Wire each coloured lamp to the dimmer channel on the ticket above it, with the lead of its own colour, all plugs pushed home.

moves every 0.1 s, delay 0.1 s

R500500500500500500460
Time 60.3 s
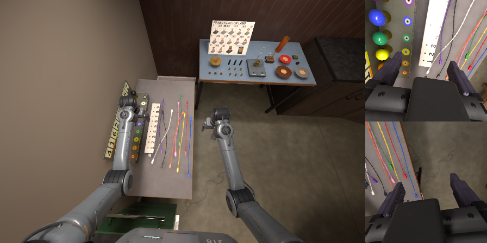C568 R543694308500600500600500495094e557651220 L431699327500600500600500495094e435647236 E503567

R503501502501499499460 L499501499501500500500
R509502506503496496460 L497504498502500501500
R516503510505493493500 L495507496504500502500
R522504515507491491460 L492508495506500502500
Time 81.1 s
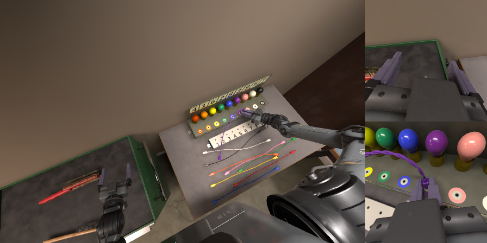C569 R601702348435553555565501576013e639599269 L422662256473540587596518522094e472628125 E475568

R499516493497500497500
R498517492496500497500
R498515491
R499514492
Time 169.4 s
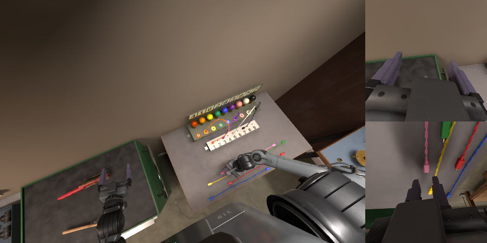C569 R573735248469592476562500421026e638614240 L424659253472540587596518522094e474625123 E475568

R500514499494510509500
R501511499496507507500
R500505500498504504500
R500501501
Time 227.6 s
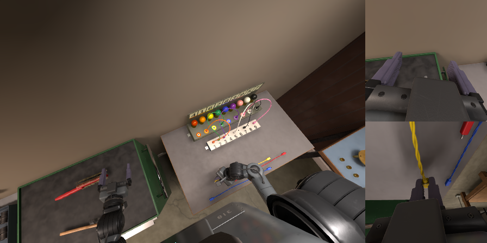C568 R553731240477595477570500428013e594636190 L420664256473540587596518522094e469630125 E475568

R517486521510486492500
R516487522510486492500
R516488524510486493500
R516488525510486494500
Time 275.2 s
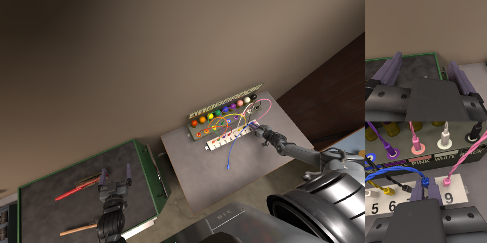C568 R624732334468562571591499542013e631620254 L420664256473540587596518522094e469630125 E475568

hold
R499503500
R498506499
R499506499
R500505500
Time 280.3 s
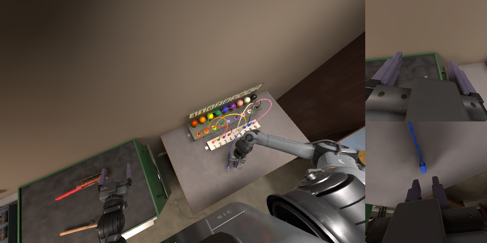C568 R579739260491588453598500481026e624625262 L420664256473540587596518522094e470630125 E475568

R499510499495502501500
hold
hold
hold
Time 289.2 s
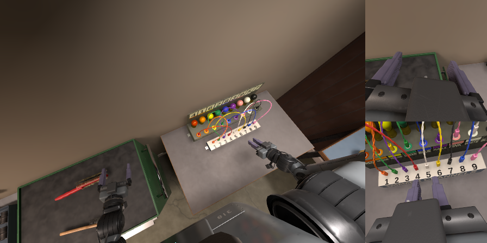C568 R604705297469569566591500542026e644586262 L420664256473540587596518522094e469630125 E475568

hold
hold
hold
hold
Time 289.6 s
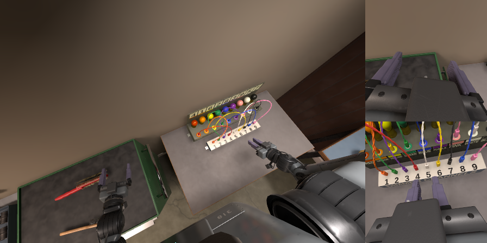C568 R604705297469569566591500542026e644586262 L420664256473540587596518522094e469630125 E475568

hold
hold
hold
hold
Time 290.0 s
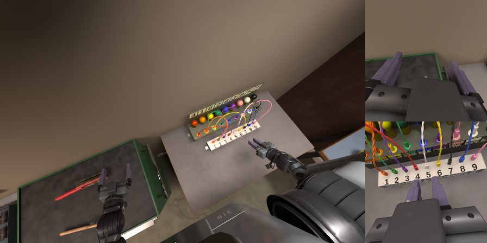C568 R604705297469569566591500542026e644586262 L420664256473540587596518522094e469630125 E475568

done
